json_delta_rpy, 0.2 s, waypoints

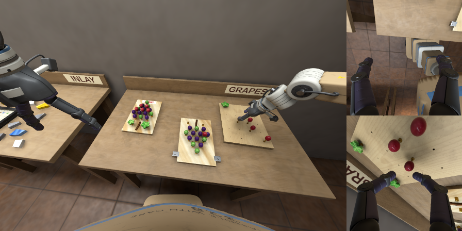R 520 -387 90, 46 -2 -89, -60 73 -33, 34, tips 0 -25 146, 0 25 147. L 274 270 321, 0 0 -100, 0 -100 0, 126, tips 0 75 146, 0 -74 147. Base. Camera 97 -1 558, 66 0 -75, -1 -100 0

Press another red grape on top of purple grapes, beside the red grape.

{"right": {"position": {"x": 0.2, "y": 1.9, "z": 0.3}, "grip": 0.26, "thumb": {"thumb_x": 0.0, "thumb_y": 0.3, "thumb_z": 0.0}, "index": {"index_x": 0.0, "index_y": 0.2, "index_z": 0.0}}, "left": {"position": {"x": 0.1, "y": 0.0, "z": 0.0}}, "base": {"forward": 0.0, "left": 0.2, "turn_left": 0.0}}
